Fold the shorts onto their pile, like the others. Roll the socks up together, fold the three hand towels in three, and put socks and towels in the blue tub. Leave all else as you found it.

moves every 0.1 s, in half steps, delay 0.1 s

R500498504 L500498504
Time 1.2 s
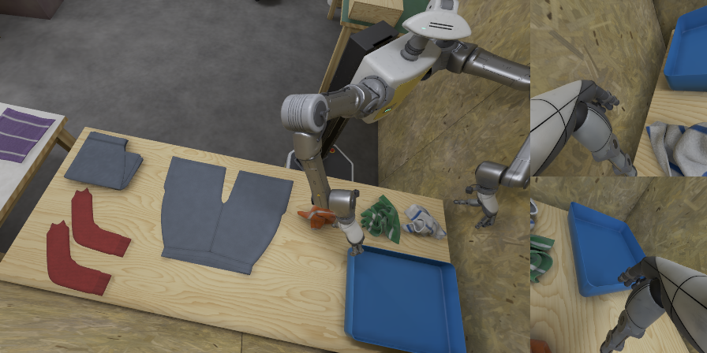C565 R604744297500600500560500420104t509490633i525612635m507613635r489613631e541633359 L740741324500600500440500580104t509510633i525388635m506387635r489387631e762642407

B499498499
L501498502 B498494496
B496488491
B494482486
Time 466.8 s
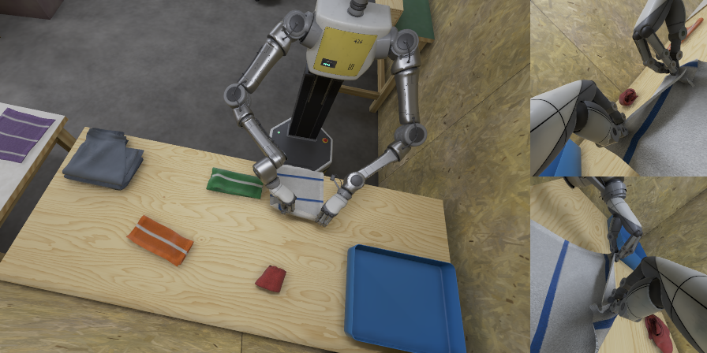C565 R548767333507595468583477449000t518545634i527556636m506557635r489551631e490713441 L586768319475586456562549561000t517456634i526445636m505448635r489449632e684719408

Rt506543474 Lt506457474
Rt506543474 Lt506457474
Rt506543474 Lt506457474
R501494506502500499500t506543474 L502494508t506457474
R501488511504496498500t506543474 L503488516500496500500t506457474
R501484517507492497500t506543474 L503482530500492500500t506457474
R503482525512488497500t506543474 L504480542500488500500t506457474e521494501
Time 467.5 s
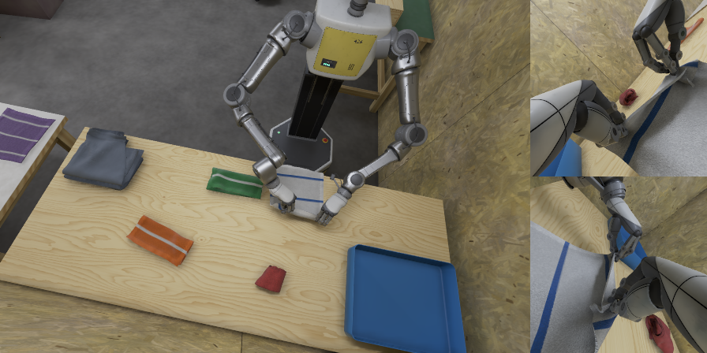C565 R548766334508595470584477450000t518545634i527556636m506557635r489551631e489712441 L586766321476586455561549562000t517456634i526445636m505448635r489449632e686719408

R504484531514488496500t506543474 L507486552500488500500t506457474e520502506
R503488534514488496500t506543474 L506494555498488501500t506457474e518512514
R504498536512488497500t506543474 L506500555498490501500t506457474
R504504538512490497500t506543474 L506506555498492501500t506457474
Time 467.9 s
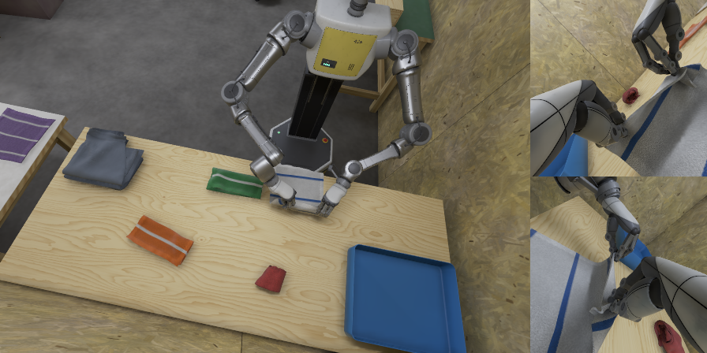C565 R548764340512597479587479455000t518545634i527556636m506557635r489551631e487709441 L587764330479586453556550566000t517456634i526445636m505448635r489449632e690720410

R504510540512492497500t506543474 L505510553496492502500t506457474
R504512540512492497500t506543474 L505514553496490502500t506457474
R504516538511492499500t506543474 L504518551496492500500t506457474e502532523
R504522538510494502500t506543474 L505524548496494500500t506457474e503530525
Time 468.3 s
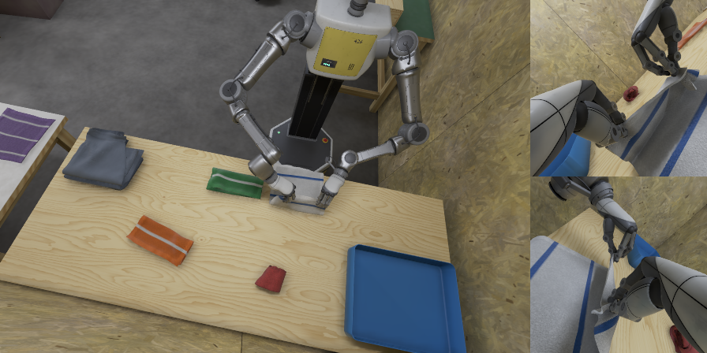C565 R549766348516598488589480459000t518545634i527556636m506557635r489551631e486710443 L588766341481585450551552569000t517456634i526445636m505448635r489449632e693726415

R504528536510494502500t506543474 L505530544494496501500t506457474e500534529
R505534533510496502500t506543474 L504534542494496501500t506457474
R505532529508496503500t506543474 L505532533t506457474
R503526521505498502500t506543474 L505528524496498502500t506457474
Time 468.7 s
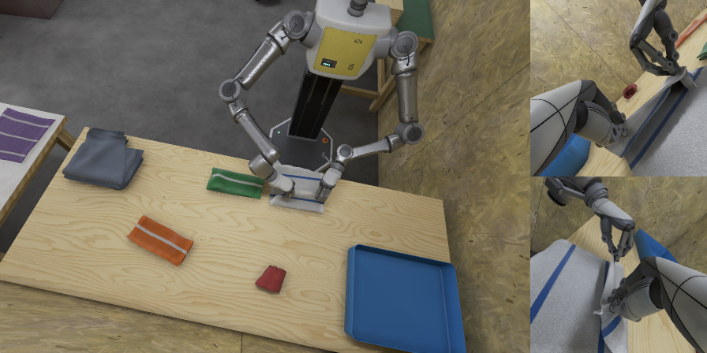C565 R550772356515599495591484462000t518545634i527556636m506557635r489551631e485712445 L589772351483582446548555568000t517456634i526445636m505448635r489449632e693733422

R503514512503498501500t506543474 L502518514t506457474
Rt506543474 Lt506457474
R502498504t506543474 Lt506457474
Rt506543474 Lt506457474
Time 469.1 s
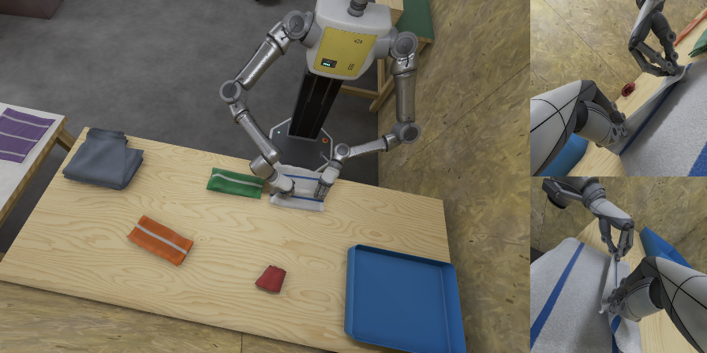C565 R550776359514599498592486463000t518545634i527556636m506557635r489551631e485713445 L589777354483581445547556568000t517456634i526445636m505448635r489449632e693737425

R501498502t506543474 Lt506457474
Rt506543474 Lt506457474
Rt506543474 Lt506457474
Rt506543474 Lt506457474
Rt506543474 Lt506457474
Rt506543474 Lt506457474
R499494498t506543474 L500494500500498500500t506457474
R497490493t506543474 L499490494t506457474
R498488490500498500500t506543474 L499488489500498500500t506457474
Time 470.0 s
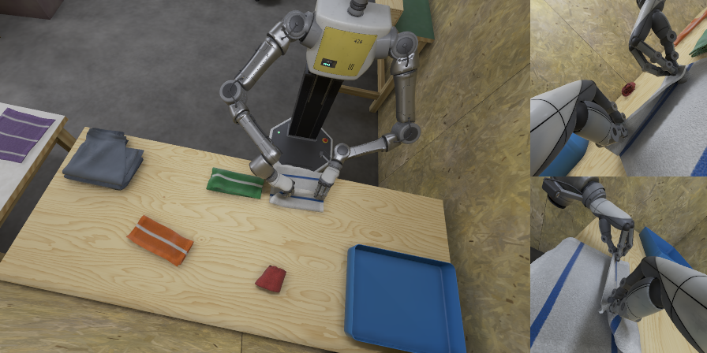C565 R550776358514599498592486463000t518545634i527556636m506557635r489551631e486713445 L589776353483582445547556568000t517456634i526445636m505448635r489449632e693737425

R497488488t506543474 L499488489499498498500t506457474
R498490492t506543474 L499490494t506457474
Rt506543474 L500494500500498500500t506457474
Rt506543474 L501496502t506457474
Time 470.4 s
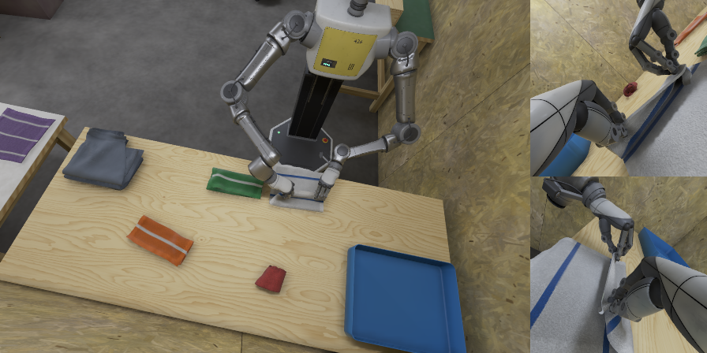C565 R549774356514599498592486464000t518545634i527556636m506557635r489551631e487712443 L589774351485582444546556569000t517456634i526445636m505448635r489449632e692736424

Rt506543474 Lt506457474
Rt506543474 Lt506457474
R501498502t506543474 Lt506458475i491528485m500513492
R499498503t503528485i495484492m500496496r500509502 Lt503471485i495517492m501504496r500493501
R497498504t498497497i499509499m501515500r500520502 L504498503t499498496i499493500m501486500r500485501
R495498504t495473500i499522499m500525500r500531501 L504496503t497519500i501480500m501477501r500472502
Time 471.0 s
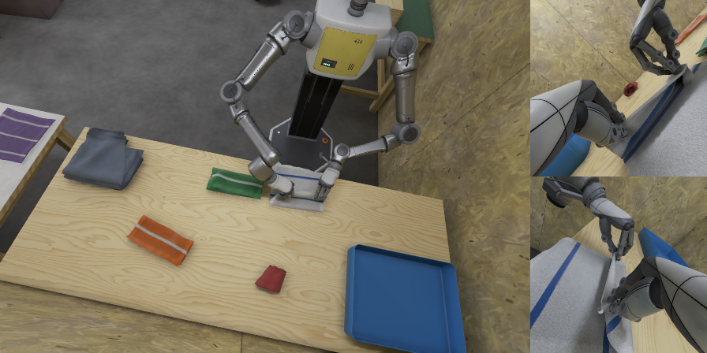C565 R549774356514599498592486464000t518546634i529557636m506558635r488556632e487712443 L589774351485582444546556569000t518455634i524444636m506447635r489445632e692736424

R494496505t495467501i496529499m500522501r500523500 L504496503t496524501i502478499m500479501r500482499
R494496505t495471501i497524499m500518500r500511498 L504496503t496523502i500481498m500481500r500491498
R494498505t498489500i498511500m500508500r500507498 L504496505t498509500i499492499m500492499r500496498
R493498503501500502500t500499500 Lt500502500i500499500m500496500
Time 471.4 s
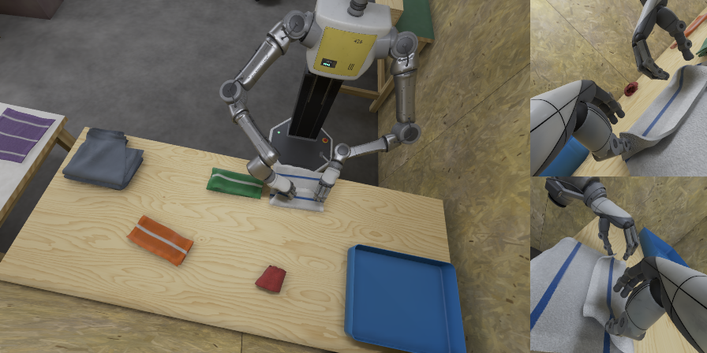C565 R547774356514599498592486464054t513515634i525586635m506584635r488582632e486712444 L589774351485582444546556569040t514478634i525420635m506422635r489425631e692736424

R491498504r500504500 L504496503t500499500m500501500
R492496506i500499500 L504496503500502500500
R494496505 L504496503i500501500
R495496504
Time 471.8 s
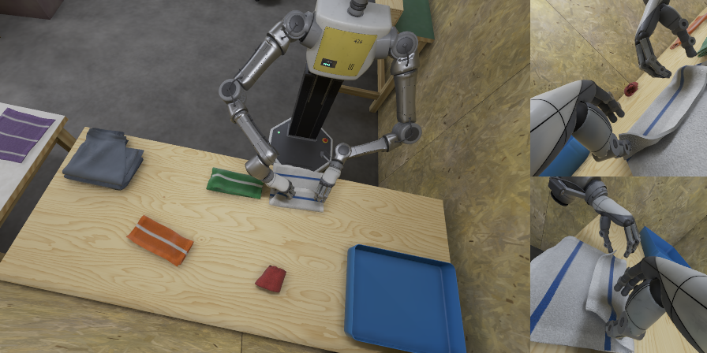C565 R545774357513599498592487464054t513516634i524586635m506586635r488586631e485711445 L590773352485582445546556569040t514477634i525421635m507421635r489421631e693736424

R497498504e502494495 L502498504
L502498504
R501498502
hold
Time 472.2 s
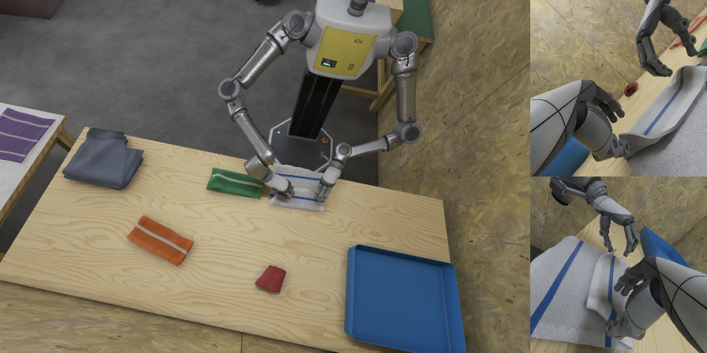C565 R545774357513599499592487464054t513516634i524586635m506586635r488586631e484710445 L590773352484582445547556569040t514477634i525421635m507421635r489421631e694736424

hold
R502480504500498500500 L505492506t499504500i500496500m500496500r500496500e504494494
R499464507 L510486513498500501500t499507500i500493500m500493500r500493500e512492497
R495456513497502499500 L520480533e522496505
R493460519497506499500 L523476549500498500500e528500513
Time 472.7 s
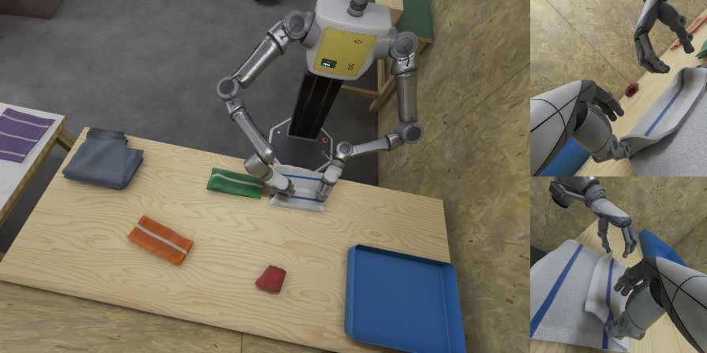C565 R544769358514599498593487464054t513516634i524586635m506586635r488586631e483709445 L591772354484581444546556569049t513482634i525416635m507416635r489416631e695735424

R494476520493514499500 L516482543e519502511
R496490520488524499500 L508490527501498497500
R497502521486530498500 L505496520
R500502524485532496500 L506496522502498499500
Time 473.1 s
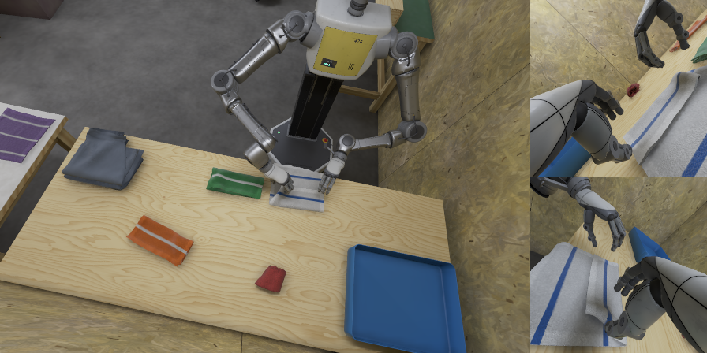C565 R543765361513599490587484453054t513516634i524586635m506586635r488586631e476707452 L594769362485582444546555569053t513484634i525415635m507415635r489414631e699735426

R504500531485532496500 L507496525502498499500
R504498538485532496500 L506494528501498497500
R504498540485530496500 L506494528
R503502543485530496500 L506494531501498497500e504500503
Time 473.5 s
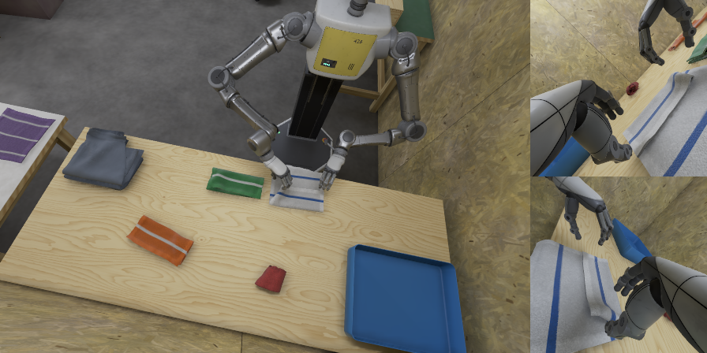C565 R543765367512597477573476437054t513516634i524586635m506586635r488586631e471714466 L596768367487582445546554570053t513484634i525415635m507415635r489414631e701736428

R502502547483532497500 L506496532
R503502549484532499500 L507496534502498499500
R502502552486532498500 L508496536504498498500
R503504554486532498500 L509494538
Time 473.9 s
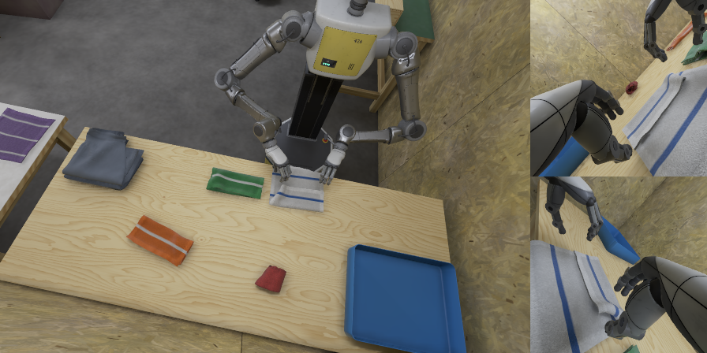C565 R543765376508593464557466425054t513516634i524586635m506586635r488586631e475731484 L597767373489583446545553572053t513484634i525415635m507415635r489414631e702737430

R502504556484532499500 L509494538501498497500e503504507
R502504556484534499500 L510496540501498497500e503506507
R501504559487534500500 L508496540e502508510
R503504558487532500500 L508496540501498497500
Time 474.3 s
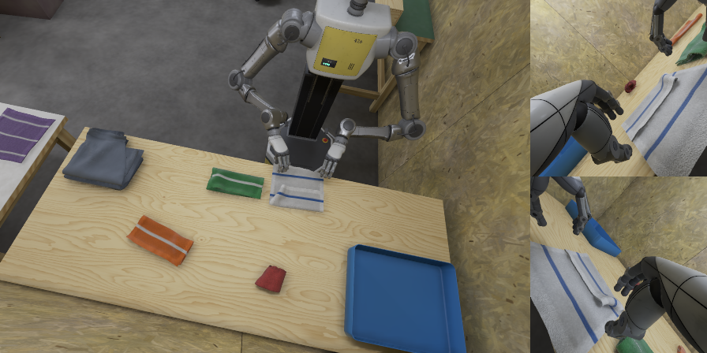C565 R543765388501588453537456418054t513516634i524586635m506586635r488586631e489749503 L599766382491584447546551573053t513484634i525415635m507415635r489414631e703738432

R502504547488526499500 L507496534
R501504535493520499500 L505498524
R500504520496510502500 L501498513502500499500
L500500504
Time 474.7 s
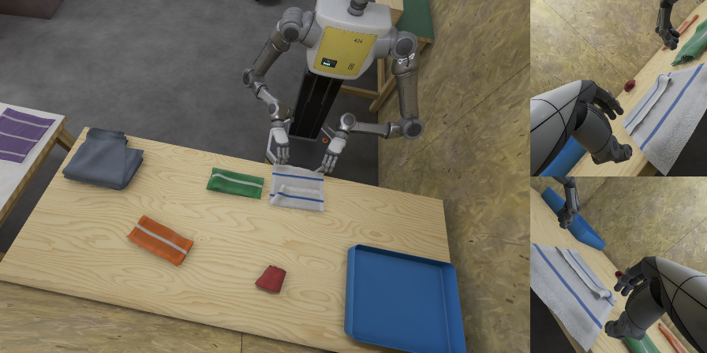C565 R543765397493585448522450416054t513516634i524586635m506586635r488586631e506759520 L600766388492584447545551573053t513484634i525415635m507415635r489414631e703741435

hold
hold
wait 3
L499498503
hold
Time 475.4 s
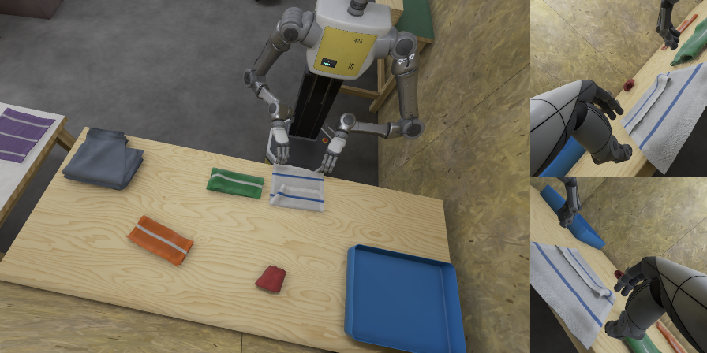C565 R543766397492585447523450416054t513516634i524586635m506586635r488586631e508760521 L600766388492585447546550574053t513484634i525415635m507415635r489414631e703741435

hold
hold
R505502491496504497500 L497498493504500498500
R509504478490508494500 L492498479510500498500
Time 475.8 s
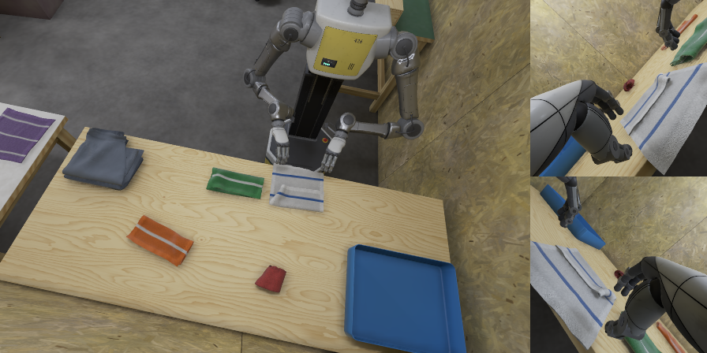C565 R543766396492585447522450416054t513516634i524586635m506586635r488586631e508760521 L600766388492585448546550574053t513484634i525415635m507415635r489414631e703741435

R514510465485514492500 L487500464516502497500e486476465
R520512458481518489500e600532491 L484500452521502497500e483468455
R520514453479520488500e609528488 L483504450522502496500e481468454
R520514453476520487500e618522487 L482506453524502495500
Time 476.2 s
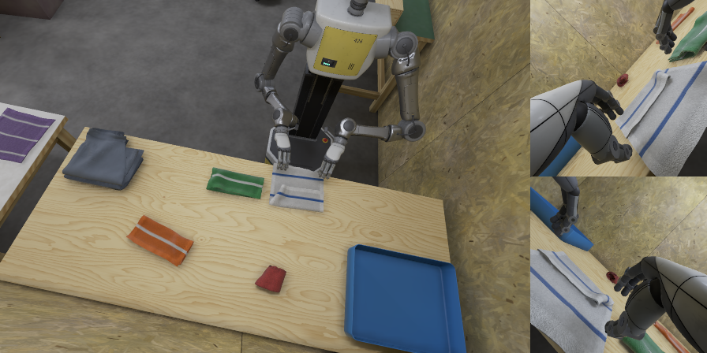C565 R546768388492579439509440421054t513516634i524586635m506586635r488586631e523765520 L597767380494591459547539579053t513484634i525415635m507414635r489414631e700737428

R518514458476522487500e635516487 L485508458526504494500
R515516462476522487500e649506483 L488510461527502496500
R513518461482514491500e620498472 L493518466523502498500
R512522459491506495500e579494461 L496528469521500497500
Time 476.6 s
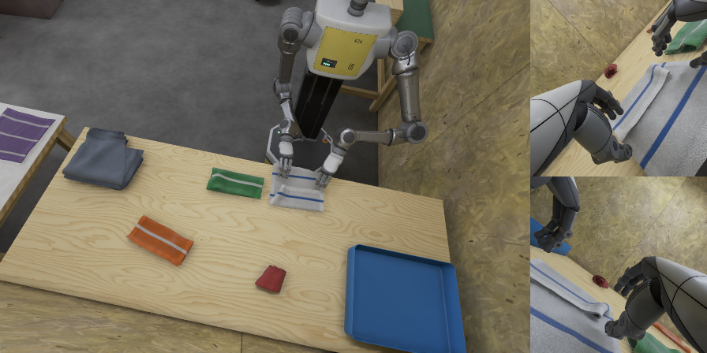C565 R549771378489569428492427432054t513516634i524586635m506586635r488586631e550769517 L594770371497597478550521584053t513484634i525415635m507414635r489414631e696730420

R507520463e541496461 L496540473518500496500
R503516470e517498466 L494546478514500498500
R500512480e504500476 L497540488511500499500
R499506489e499500485 L498528496508500498500
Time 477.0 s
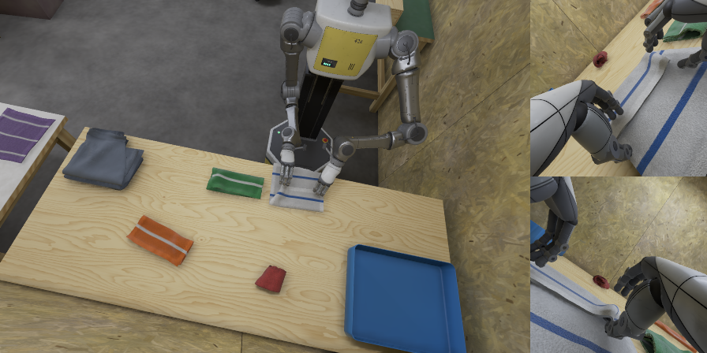C565 R551776370489567427490426433054t513516634i524586635m506586635r488586631e561768510 L593779366499600490551509586053t513484634i525415635m507414635r489414631e693728417

R501502497e497500493 L501514502
R501500502e497500495
Re498500496
hold
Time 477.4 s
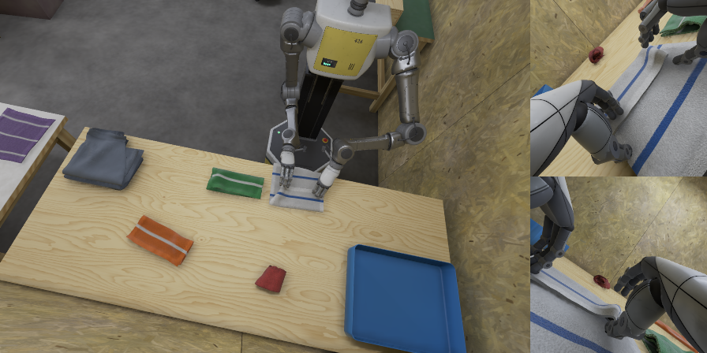C565 R551776369489567427490426434054t513516634i524586635m506586635r488586631e561768508 L593782366499600493551506586053t513484634i525414635m507414635r489414631e691728417

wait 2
R498498501 L498500501
R496498502
R496498502
hold
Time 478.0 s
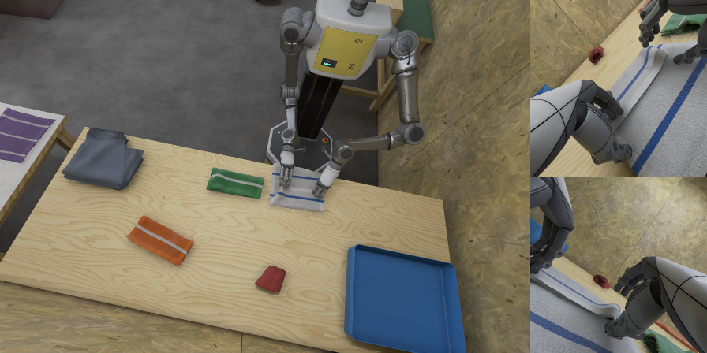C565 R551776369489567427490426433054t513516634i524586635m506586635r488586631e560768508 L593782366499600493551506586054t513484634i525414635m507415635r489414631e691728417

hold
R498498496e496502491
R498498492e490502487 Li499500500
R498498486e484502481 L500498500
R498498481e483500477
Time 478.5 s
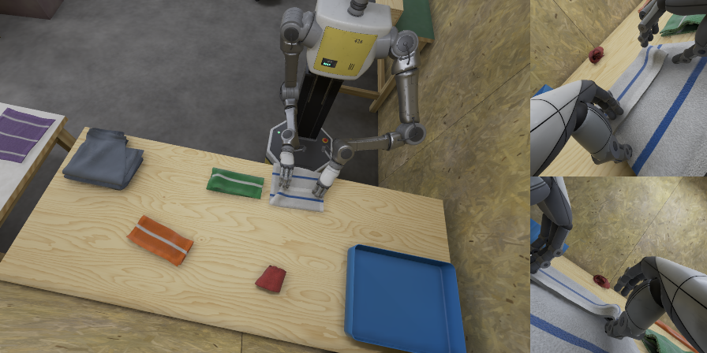C565 R550777368489567427490426433054t513516634i524586635m506586635r488586631e559768507 L593782366499600493551506586054t513484634i525414635m507415635r489414631e691729417

R497498479e480500476
R495498480e480500476
R495498480e479500474
R495498480498502501500e477500475 Li501500500
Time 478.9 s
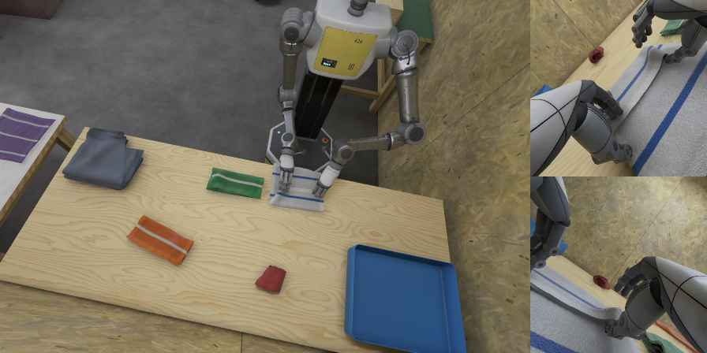C565 R550776363489567427490426434054t513516634i524586635m506586635r488586631e555768503 L593782366499600493551506586054t513485634i524414635m507415635r489414631e691728417

R495496480e475500474
R493496481e474498477
R493496486e473498480
R496496491e475498485
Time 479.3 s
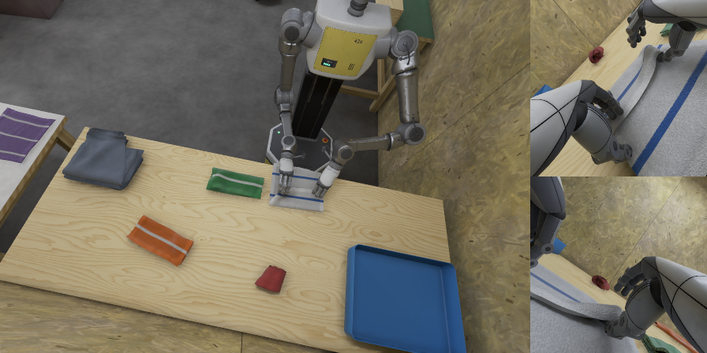C565 R549776359488567426490425434054t513516634i524586635m506586635r488586631e550768498 L593782366499600493551506586054t513484634i525415635m507415635r489414631e691728417

Re486500489
hold
R499498503
hold
